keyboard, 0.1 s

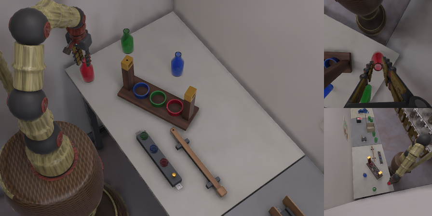R -311 1597 1126, 0 100 0, -91 0 42, 27. Base. Camera 1756, 1 87 49, 100 -1 0

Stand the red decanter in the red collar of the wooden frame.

> d13 r10 s13 q3 x9
